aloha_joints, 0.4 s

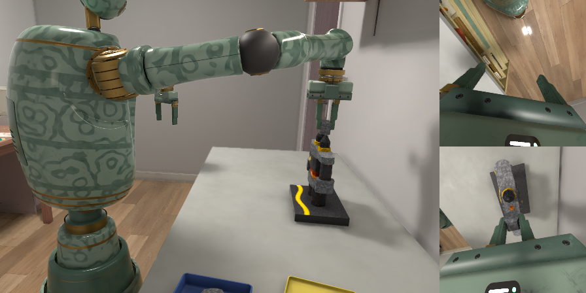R joints 112 48 -103 60 -118 115 -75, 577 -425 258, 0 0 -100, 75 -67 0, 26. L joints 103 56 -96 128 125 -105 113, 382 219 183, 0 0 -100, -15 99 0, 110. Torso joints 330. Base. Camera -146 -972 422, 54 80 -26, 83 -55 2
[1.797, 0.978, -1.674, 2.234, 2.177, -1.835, 1.980, 1.00, 1.960, 0.838, -1.791, 1.053, -2.067, 2.001, -1.303, 0.24, 0.330, 0.000, 0.000, 0.000]

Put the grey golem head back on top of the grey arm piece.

[1.796, 0.977, -1.675, 2.234, 2.177, -1.835, 1.980, 1.00, 1.943, 0.836, -1.784, 1.054, -2.065, 1.986, -1.283, 0.18, 0.330, 0.000, 0.000, 0.000]
